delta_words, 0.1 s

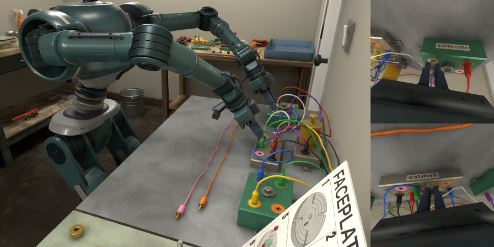R 239 433 804, 61 79 -8, 15 -1 99, 10. L 332 407 992, 52 79 -33, 54 0 84, 12. Base. Camera 484, 0 44 90, 100 0 0

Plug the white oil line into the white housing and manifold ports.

R up 2 near 1 tipaway 0 close 10 L up 1 away 1 ccw 1 close 12 B500500500
